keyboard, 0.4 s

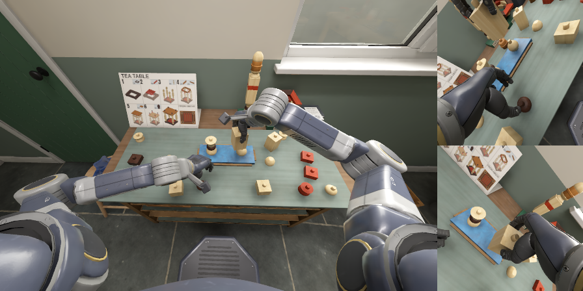R 82 421 391, 1 100 0, -21 1 98, 46, tips 15 16 124, 24 77 125, 7 77 125, -10 43 56, -22 41 51. L -62 543 274, 0 100 0, -52 1 -85, 60, tips 15 -10 125, 24 -84 125, 6 -84 125, -10 -40 66, -21 -39 60. Base. Camera 636, 0 78 62, 100 0 0

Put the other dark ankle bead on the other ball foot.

R> a86 r12 w33 e10 x15 L> a12 f20 s10
